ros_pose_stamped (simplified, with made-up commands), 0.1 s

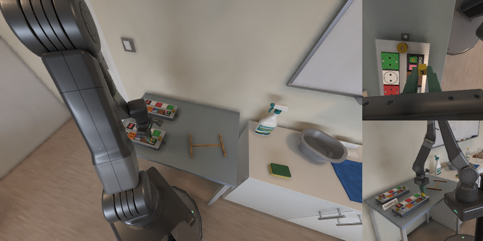R 304 -204 101, -6 1 -100, -62 78 5, 16. Base. Head -43 50. Camera -113 -54 737, 47 -44 -76, -69 -73 0
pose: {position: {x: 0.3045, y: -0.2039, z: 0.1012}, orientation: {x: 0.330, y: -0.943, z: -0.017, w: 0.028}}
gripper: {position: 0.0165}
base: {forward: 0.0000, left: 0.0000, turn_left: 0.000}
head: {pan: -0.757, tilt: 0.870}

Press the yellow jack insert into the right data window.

pose: {position: {x: 0.3500, y: -0.1863, z: 0.0997}, orientation: {x: 0.309, y: -0.950, z: -0.022, w: 0.030}}
gripper: {position: 0.0075}
base: {forward: -0.0001, left: 0.0000, turn_left: 0.000}
